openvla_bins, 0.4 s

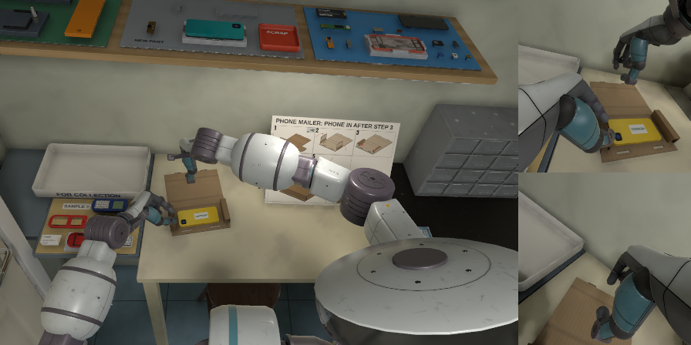R -236 -7 1359, -20 67 71, -27 -73 62, 29, tips 24 24 133, 24 92 135, 9 54 93. L -275 132 1274, 59 35 73, 30 74 -60, 5, tips 24 -39 153, 24 -76 154, 9 -54 91. Base. Camera 1122, 11 -65 -75

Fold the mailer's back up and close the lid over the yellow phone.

123 124 144 109 131 125 62 128 128 128 128 128 128 128 128 128 128 128 128 128 128 128 16 128 128 128 128 128 128 128 128 128 128 128 128
